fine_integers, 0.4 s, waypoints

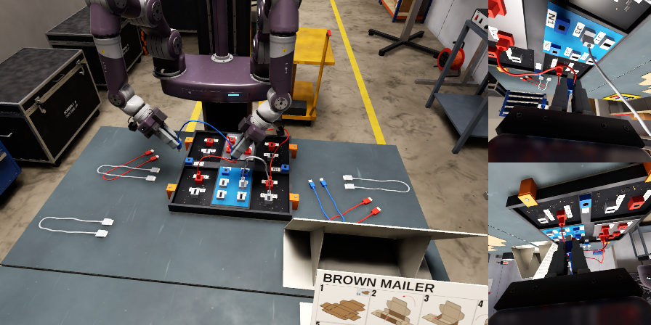R 361 -105 175, 13 70 -71, -99 9 -9, 14. L 392 105 177, 21 -56 -80, 97 20 11, 14. Base. Camera 1129 198 837, -72 -7 -69, -9 100 0
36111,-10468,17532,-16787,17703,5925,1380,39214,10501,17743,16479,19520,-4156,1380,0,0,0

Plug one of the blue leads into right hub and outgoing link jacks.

33394,-9311,11132,-17573,17572,7061,78,37224,8109,11343,18150,18248,-6349,0,-99,40,1
